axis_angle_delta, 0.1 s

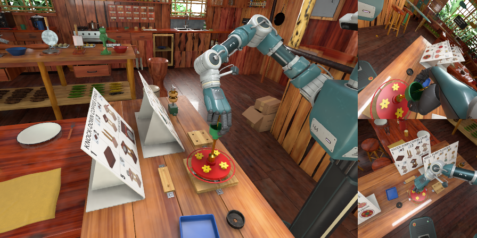R 470 23 231, -1 0 -100, -37 93 1, 47, tips 16 13 124, 24 75 126, 6 76 125, -10 42 56, -22 42 51. Base. Camera 587 576 593, 3 -85 -52, -100 -6 4

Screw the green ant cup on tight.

position: 0.0 0.1 0.0; rotation: 0.05 -0.01 -1.00 6.6; gripper: 4.9; thumb: 0.0 0.0 0.0; index: 0.0 0.3 0.0; middle: 0.0 0.3 0.0; ring: 0.0 0.0 0.1; little: 0.0 0.0 0.0
base: 0.0 0.0 0.0
